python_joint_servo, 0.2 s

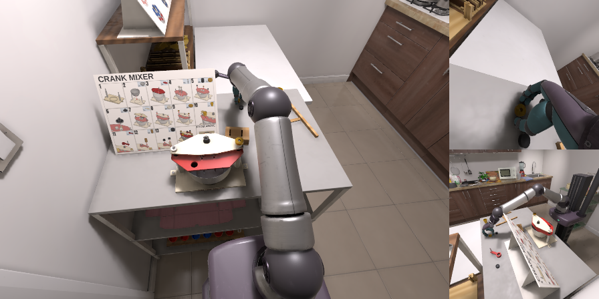R joints 1 63 6 43 -29 42 40, 820 -14 17, 0 1 -100, 92 -40 0, 37, tips 15 21 124, 23 73 126, 6 73 125, -10 40 66, -21 39 59. Torso joints 615. Base. Camera 19 145 634, 62 -7 -78, -11 -99 0
arm.servo_j([0.015, 1.107, 0.105, 0.758, -0.511, 0.731, 0.703])
arm.gripper.move(0.037)
arm.move_thumb(0.015, 0.021, 0.124)
arm.move_index(0.023, 0.073, 0.126)
arm.move_middle(0.006, 0.073, 0.125)
arm.move_ring(-0.010, 0.040, 0.066)
arm.move_little(-0.021, 0.039, 0.059)
torso.move(0.615)
base.move(0.000, 0.000, 0.000)

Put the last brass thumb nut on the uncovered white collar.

arm.servo_j([0.016, 1.110, 0.106, 0.760, -0.513, 0.726, 0.705])
arm.move_thumb(0.015, 0.021, 0.125)
arm.move_middle(0.006, 0.072, 0.125)
